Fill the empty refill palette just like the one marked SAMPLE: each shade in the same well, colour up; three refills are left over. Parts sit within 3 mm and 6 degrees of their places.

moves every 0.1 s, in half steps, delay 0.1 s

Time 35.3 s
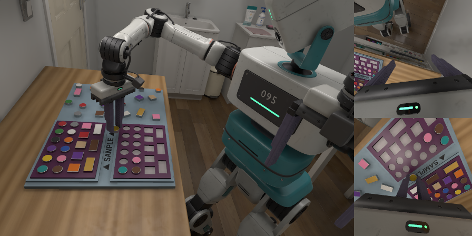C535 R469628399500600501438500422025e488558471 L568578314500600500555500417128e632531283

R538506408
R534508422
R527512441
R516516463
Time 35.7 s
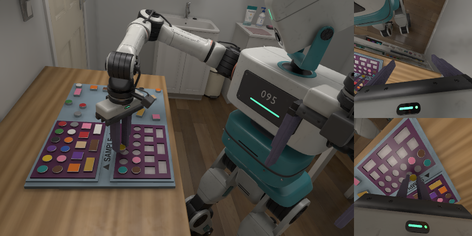C535 R477629380500600501438501422025e485556454 L568578314500600500555500417128e632531283

R505520484
R502514496
hold
R500500500
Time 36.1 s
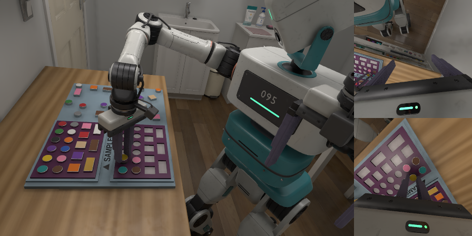C535 R479633375500600500438500422025e484557449 L568578314500600500555500417128e632532283

hold
R500502500
R500508500
R500514500
R500512500
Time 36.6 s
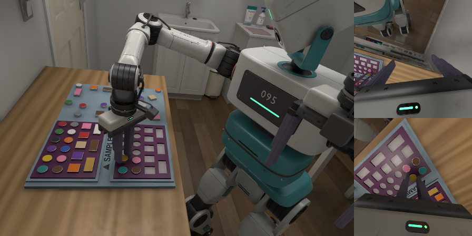C535 R479633375500600500438500422025e484558449 L568578314500600500555500417128e633532283

hold
hold
R500500500500500500510
R498500500500500500506
hold
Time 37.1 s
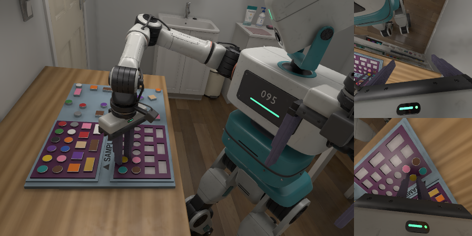C535 R479635375500600500438500422025e484558449 L568578314500600500555500417128e633532283

R500500500
hold
hold
hold
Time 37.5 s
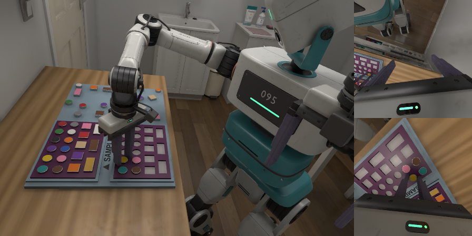C535 R479635375500600500438500422031e484558449 L568578314500600500555500417128e633532283

hold
R500482500e504484500
R498468506500500500503
R498470532
R495480560
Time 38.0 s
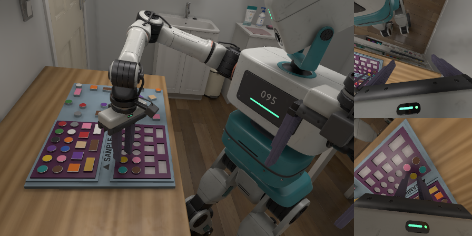C535 R479630376500600500438500421031e485556450 L568578314500600500555500417128e632532283

R492488586
R491494601
R489496605
R489496605
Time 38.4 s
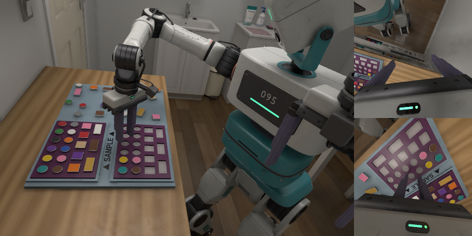C535 R477628395500600499438499422034e487557467 L568578314500600500555500417128e633532283

R489496605
R491498607e542520586
R491498605
R489498605
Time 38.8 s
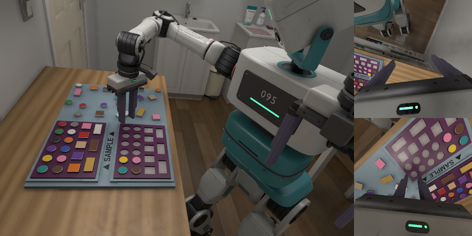C535 R475627418500600499438499421034e495562488 L568578314500600500555500417128e633532283

R489500607
R491502605
R489502605
R489502605
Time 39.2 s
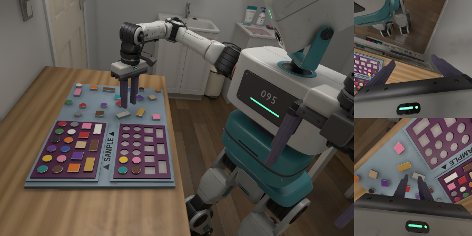C535 R473627441500600499438499421034e508570505 L568578314500600500555500417128e633532283

R489502605
R489502605
R489504605e551536528
R489506603e547536522
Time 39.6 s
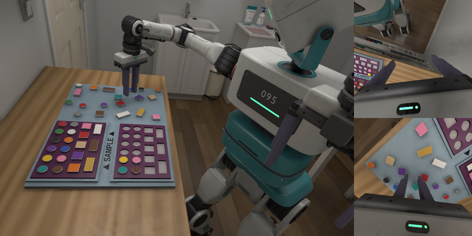C535 R471628464500600499438499421034e521578515 L568578314500600500555500417128e633532283

R490510589e539526516
R491512570e531510513
R494510544e520500509
R497508522
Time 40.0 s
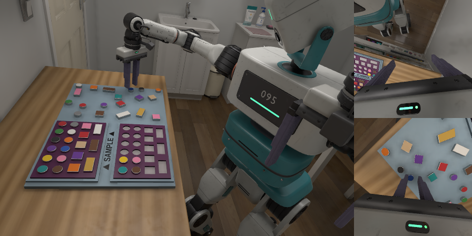C535 R469630482500600499438499421034e530584519 L568578314500600500555500417128e633532283

R498504510
hold
hold
hold
R500516498500502500500
